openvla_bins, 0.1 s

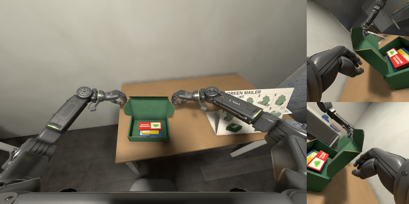R 131 3 628, -51 46 73, -82 -52 -25, 9, tips 13 29 104, 18 50 106, 3 50 106, -10 51 102, -23 52 92. L -182 3 628, 51 45 73, -82 51 26, 9, tips 12 -28 104, 18 -50 106, 3 -50 105, -11 -50 102, -23 -52 92. Base. Head 0 49. Camera 662, 0 -66 -75

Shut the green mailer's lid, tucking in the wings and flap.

122 131 125 128 128 128 29 128 128 128 128 128 128 128 128 128 128 128 128 128 128 128 133 131 125 128 128 128 30 128 128 128 128 128 128 128 128 128 128 128 128 128 128 128 128 128 128 128 128
